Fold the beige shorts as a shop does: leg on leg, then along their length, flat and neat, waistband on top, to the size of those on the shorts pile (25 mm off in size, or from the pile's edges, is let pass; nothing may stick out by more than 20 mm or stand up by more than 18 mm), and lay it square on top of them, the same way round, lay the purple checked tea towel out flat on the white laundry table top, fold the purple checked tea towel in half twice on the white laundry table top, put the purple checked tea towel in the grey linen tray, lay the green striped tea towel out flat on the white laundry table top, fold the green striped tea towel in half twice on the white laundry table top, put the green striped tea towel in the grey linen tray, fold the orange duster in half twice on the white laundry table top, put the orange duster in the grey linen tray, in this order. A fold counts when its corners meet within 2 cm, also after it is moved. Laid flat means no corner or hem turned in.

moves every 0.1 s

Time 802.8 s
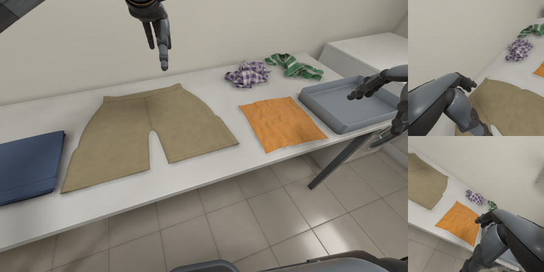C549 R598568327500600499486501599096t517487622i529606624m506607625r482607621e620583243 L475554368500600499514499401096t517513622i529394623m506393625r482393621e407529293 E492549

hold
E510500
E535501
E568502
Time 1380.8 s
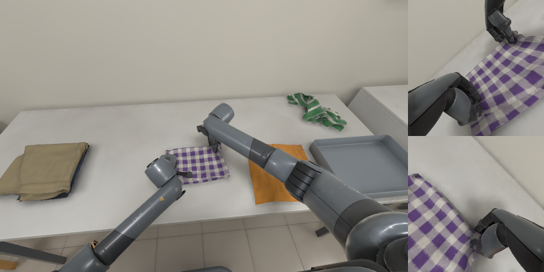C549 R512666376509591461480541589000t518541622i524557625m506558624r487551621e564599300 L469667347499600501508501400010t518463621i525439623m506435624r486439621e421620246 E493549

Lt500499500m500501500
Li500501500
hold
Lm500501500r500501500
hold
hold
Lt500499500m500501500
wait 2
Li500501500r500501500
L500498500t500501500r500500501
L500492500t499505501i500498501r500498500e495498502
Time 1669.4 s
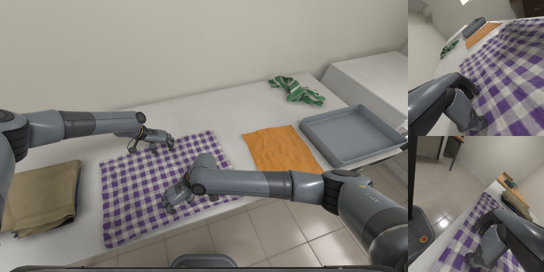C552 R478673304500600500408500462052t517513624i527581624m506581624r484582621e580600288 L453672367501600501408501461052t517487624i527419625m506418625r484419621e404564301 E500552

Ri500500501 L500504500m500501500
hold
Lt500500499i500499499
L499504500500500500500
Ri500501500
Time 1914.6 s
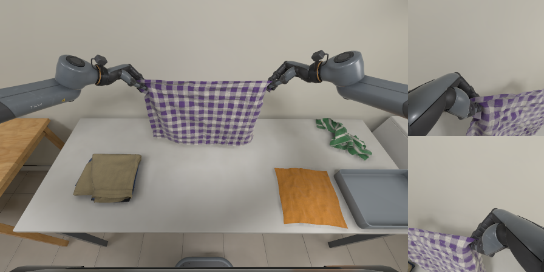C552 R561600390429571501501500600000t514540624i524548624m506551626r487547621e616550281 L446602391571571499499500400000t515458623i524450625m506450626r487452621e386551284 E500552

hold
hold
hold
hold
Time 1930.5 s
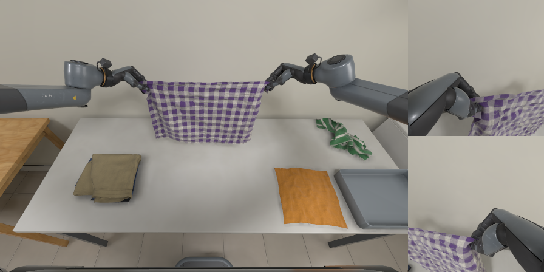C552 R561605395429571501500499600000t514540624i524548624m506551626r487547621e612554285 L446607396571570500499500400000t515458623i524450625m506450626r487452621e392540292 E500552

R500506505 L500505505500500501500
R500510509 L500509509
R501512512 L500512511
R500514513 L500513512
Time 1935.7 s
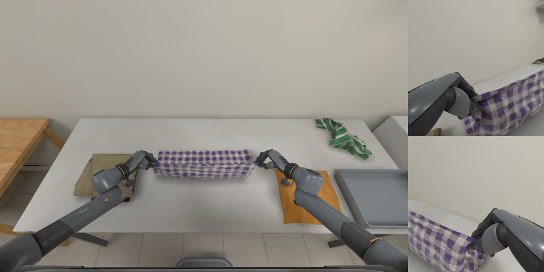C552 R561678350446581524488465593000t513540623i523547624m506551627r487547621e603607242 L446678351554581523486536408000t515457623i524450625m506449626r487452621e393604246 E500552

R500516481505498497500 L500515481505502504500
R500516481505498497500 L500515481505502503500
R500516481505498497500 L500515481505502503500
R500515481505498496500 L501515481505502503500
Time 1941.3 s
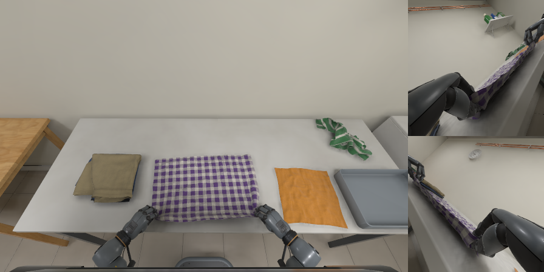C552 R560714306462574556458433561000t513541622i524550624m506556626r487555621e575621226 L445713306539574554457567440000t514458622i524448625m506445626r487445621e419619224 E500552

Rt504485501i502519501m500512500 Lt503517501i502483500m500488499r499489500
Rt504484501i502517500m500510499r499508500 Lt503516501i501485499m500489499r499492499
Rt501493501i501507500m500505500 Lt501507500i501493499m500494499
Ri500501500m500502499 Lt500501500i500498500m500498500r500497500
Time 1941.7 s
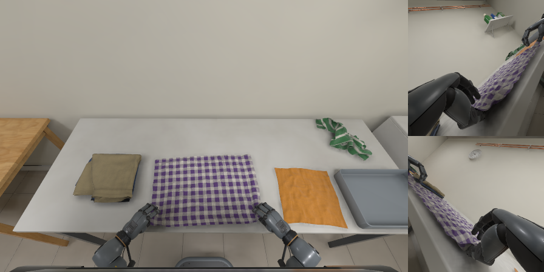C552 R560714306462574556458433561025t517526624i525568625m506567625r486566621e575621226 L445713306539574554457567440025t517474623i525432624m506433624r486434621e419619224 E500552

Rt499501500
hold
Li500501500
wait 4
L501500500
hold
hold
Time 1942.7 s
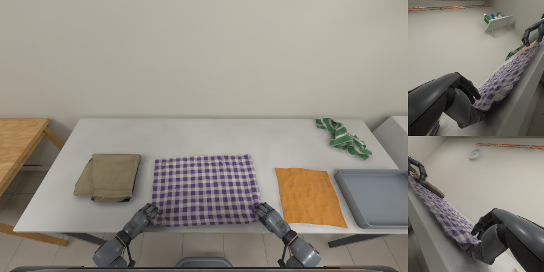C552 R560714306462574556458433561023t517527623i525567625m506567624r486566621e575621226 L446713306539574554457567440023t517473624i525434624m506434625r486434621e419619224 E500552

hold
R502500498 L498500498
R505500496 L495500496
R508500493 L492500493
R510500491 L490500491
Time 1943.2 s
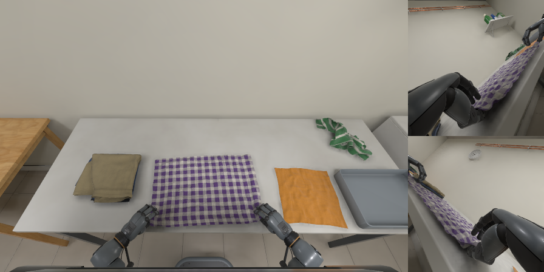C552 R562714304462574556458433561023t517527623i525567625m506567624r486566621e576621225 L444713305539574554457567440023t517473624i525434624m506434625r486434621e418619224 E500552

R510500491 L490500491
R510499491499500499500 L490499492500499500500
R510499491 L491499492
R509500492500500500500 L491500492
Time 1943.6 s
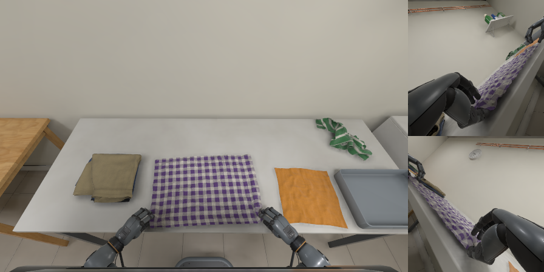C552 R566714300463575555457434561023t517527623i525567625m506567624r486566621e578620223 L440713301538574555457567439023t517473624i525434624m506434625r486434621e417618222 E500552

R508500493 L491500492
R508499494 L492499493
R508499493 L492499494
R507499493r500501500 L492499494m500499500r500499500
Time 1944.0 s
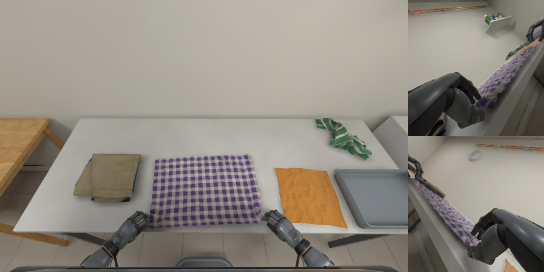C552 R570714297462574555458433561023t517527623i525567625m506567624r486566621e579619222 L435713298538574555457567439023t517473624i525434624m506434625r486434621e415617221 E500552

R507499494 L493499494
R507498494t500499500i500501500m500501500 L494498494t500501500i500499500
R506497494 L494497494r500499500
R505495495i500502500r500501500 L494495495t500502500i500498500m500499500r500499500
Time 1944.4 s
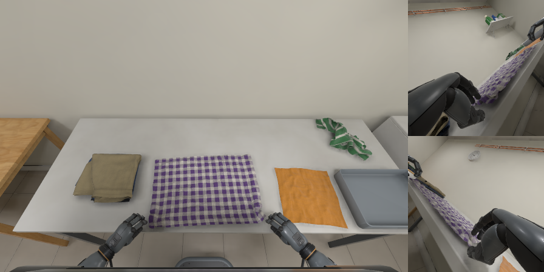C552 R573713294462574555458433561025t517526623i525567625m506568624r486567621e580619221 L433712295538574555457567439024t517474624i525433624m506433625r486433621e414616219 E500552

R505493495t500499500i500501500m500501500 L494493495r500499500
R506491495t500499500i500501500m500501500r500502500 L495492495t500502500m500498500r500498500
R505490496i500501500m500501500e502496487 L495491496t500501500i500499500
R505489495t500498500i500502500m500502500r500502499e502495486 L495490496t500501500i500499500m500498500
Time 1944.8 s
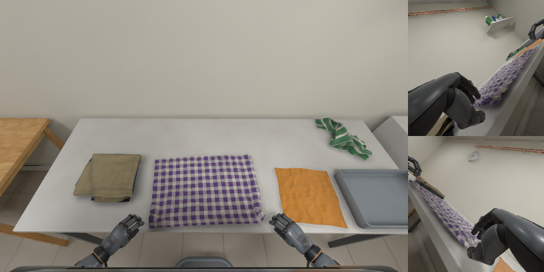C552 R576709292462575555458433561027t516525623i525568625m506569625r485569621e582616215 L430708293538574555457567439028t517475624i525432624m506431625r485431621e411613215 E500552

R504488496m500501500e504494486 L496489496t500501500i500499500r500499500
R504487496m500501500r500501500e505493487 L495488496i500499500r500499500
R503488497m500501500e504493488 L496489497t500501500i500499500
R503490498r500501500e503494490 L498490497t500501500i500499500r500499500
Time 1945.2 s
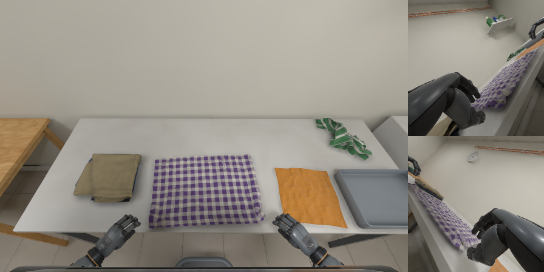C552 R577704290462575555458433561030t516524623i526570625m506570625r485570621e584613209 L428704291538574555457567439029t517476624i526430624m506430625r485430621e408610210 E500552

R502492498e502496492 L499492499
R502494498 L499495499
hold
L499499500
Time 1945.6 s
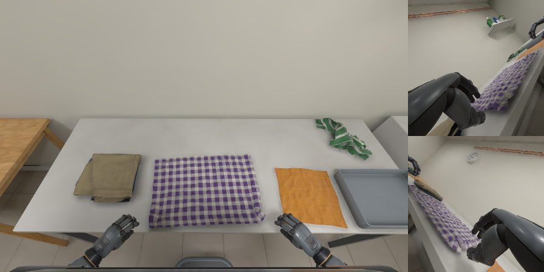C552 R578701290463575555458433561030t516524623i526570625m506571625r485571621e585612207 L428701291538574555457567439030t517477624i526430624m506430625r485429621e407608208 E500552

hold
L500500500
R499500501499500500500t500498500i500502500m500501500r500501500 L501500500t500502500i500498500m500498500r500498500
R497500506498501499500 L504500503498498501500
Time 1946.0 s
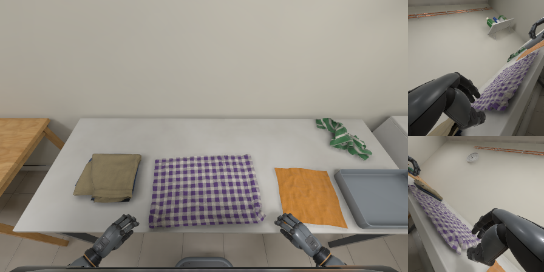C552 R578701290462575555458434562031t516523623i526570625m506571625r485571621e585612207 L428701291538574555457567439031t517477624i526429624m506430625r485429621e407608208 E500552

R495499511496502498500t500497500i500502500m500502500r500502500 L507500507495496502500t500503500i500498500m500497500
R492499517493504497500t501497500i500502500m500503500r500502500 L510499511492494503500t500504500i500496500m500496500r500497500
R491499521490506496500i500502500r500502500 L512498515490492503500t500503500i500498500m500498500r500498500
R490499522489506496500t500497500i500503500m500503500r500503500 L513498515489490503500t500505500i501495500m500495500r500495500
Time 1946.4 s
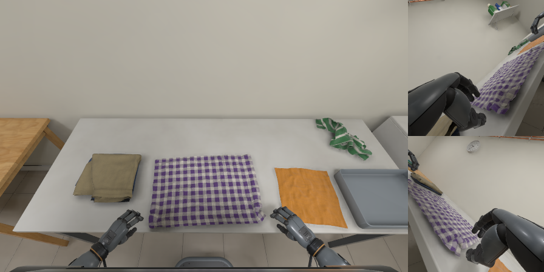C552 R575701297469582549459442570036t517520623i526573625m506574625r485573621e584611205 L431701295531581549461558429038t517481624i526426625m506426625r485426621e408607204 E500552

R490499521490506495500 L513499515490490504500t500502500i500498500m500498500r500498500
R491499520490506495500t500496500i500504500m500504500r500504500 L512499513490491504500t500507500i501494500m500493500r499494500
R491499519490506496500t500498500i500502500m500502500r500502500 L512498513489491504500t500502500i500498500m500498500r500498500
R492499518490506496500t500495500i500504500m500504500r500504500 L510499512489491504500t500507500i501493500m500494500r499493500
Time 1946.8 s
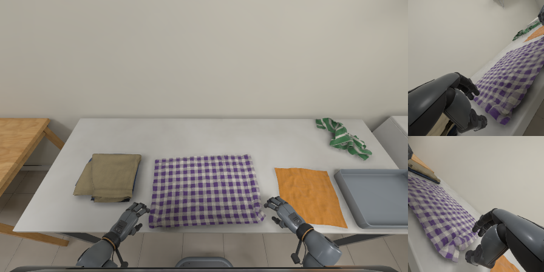C552 R572701304477589538462455581042t517517623i526576625m506577625r485577621e586611205 L436701300521589540468545417047t517485624i526422625m506421625r485422621e414608200 E500552

R493499516490506495500t500498500i500502500m500502500r500502500 L509499511490491503500t500502500i500498500m500499500r500498500
R493499515490506495500t500495500i500505500m500505500r500505500 L508499510490491503500t500507500i501493500m500494500r499493500
R494499514490506496500t500498500i500502500m500502500r500502500 L508499509489491504500t500501500i500499500m500498500r500499500
R495499513490506496500t500495500i500505500m500505500r500505500 L507499509489491504500t500506500i501494500m500493500r499494500
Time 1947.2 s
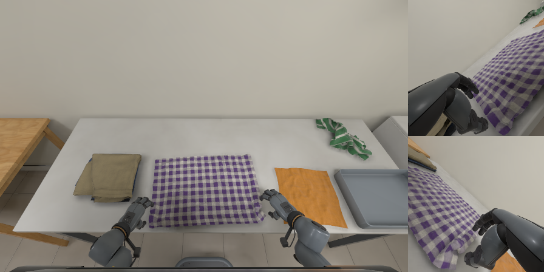C552 R569701312488596524468473591051t517513623i527581625m506581625r484581621e592609210 L440701305511596525480527406058t516491624i527416625m506416625r484415621e421610199 E500552

R495500511489506496500t500498500i500502500m500501500r500502500 L506499508490491504500t500502500i500499500m500498500r500499500
R496500509489506495500t500495500i500505500m500505500r500505500 L505499506490491504500t500507500i501493500m500493500r499493500
R497500507490505495500t500498500i500502500m500502500r500502500 L504500505489491503500t500502500i500498500m500499500r500498500
R498500505490505496500t500495500i500505500m500505500r500505500 L503499504490491503500t500507500i501493500m500493500r499493500
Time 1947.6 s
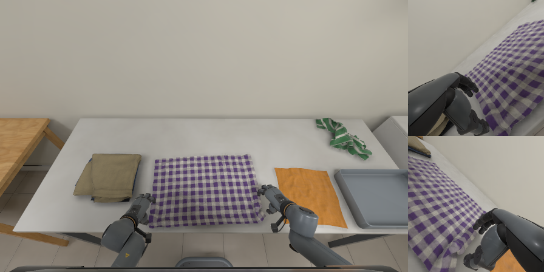C552 R567701315496600509475490596059t517509623i527585625m506585625r484585621e604604222 L442701308504599510492510401068t516495624i527411625m506411625r484411621e430614201 E500552

R499501503491505496500t500496500 L501501502491492504500t500508500i501493500m500493500r499493500e514506507
R500507501494503497500 L501506501494495502500
R500513500498501499500 L500513501e498504508
R499517499 L499518500e495503508
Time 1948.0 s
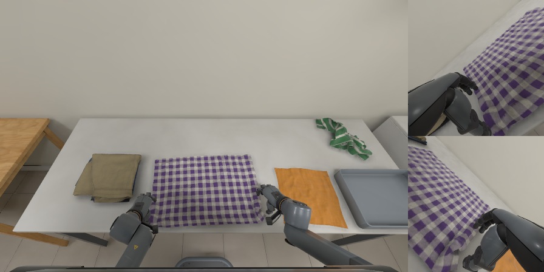C552 R567704315500600500480500598066t516506624i527588625m506588625r484588621e606603229 L442704308500600501500501400082t516503624i528404625m506404625r483404621e433616204 E500552

R499518499 L500518499e495503508
R500515500 L500515499e499503506
R500510500 L500511500e502503505
R500505500 Le502501502
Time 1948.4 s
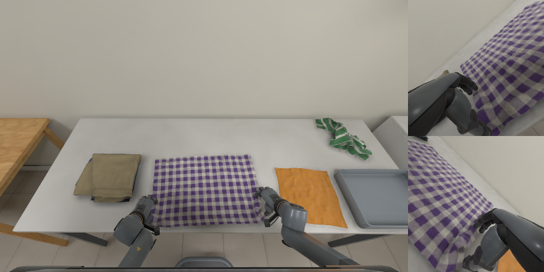C552 R567711315500600500480500598066t516506623i527588625m506588625r484588621e602607229 L443710308500600501500501400083t516503624i528404625m506404625r483404621e433618207 E500552

L500501500
hold
hold
hold
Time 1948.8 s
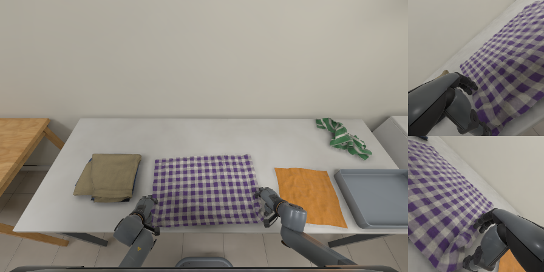C552 R567711315500600500480500598066t516506623i527588625m506588625r484588621e602608229 L442711308500600501500501400083t516503624i528404625m506404625r483404621e433618207 E500552

hold
R500502501 L500502500
R500503501 L500504500
R499504500 L500505501
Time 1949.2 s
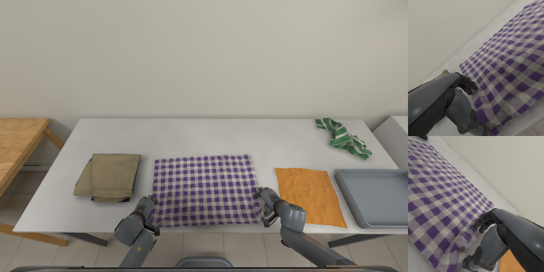C552 R567712316500600500480500598066t516506623i527588625m506588625r484588621e601608229 L442711308500600501500501400083t516503624i528404625m506404625r483404621e433618208 E500552

R499506500 L500506501e498501504
R499507500 L500506500e496501504
R498507500 L499506500501501501500e497501504
R498506500 L500506500
